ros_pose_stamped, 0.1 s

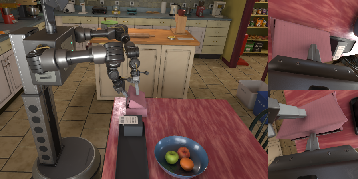R 500 0 113, 42 17 -89, 2 -98 -17, 0. L 577 19 126, 15 -42 -90, 2 -90 43, 0. Base. Camera 553 -1214 832, 0 88 -48, 100 2 3
right_pose: {position: {x: 0.4996, y: -0.0001, z: 0.1129}, orientation: {x: -0.973, y: 0.009, z: -0.213, w: 0.087}}
right_gripper: {position: 0.0000}
left_pose: {position: {x: 0.5772, y: 0.0186, z: 0.1256}, orientation: {x: 0.973, y: 0.025, z: 0.070, w: 0.217}}
left_gripper: {position: 0.0000}
base: {forward: 0.0000, left: 0.0000, turn_left: 0.000}

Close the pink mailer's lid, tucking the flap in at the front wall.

right_pose: {position: {x: 0.5042, y: -0.0003, z: 0.1047}, orientation: {x: -0.973, y: 0.009, z: -0.214, w: 0.087}}
right_gripper: {position: 0.0001}
left_pose: {position: {x: 0.5751, y: 0.0188, z: 0.1204}, orientation: {x: 0.974, y: 0.025, z: 0.069, w: 0.216}}
base: {forward: 0.0001, left: 0.0000, turn_left: 0.000}
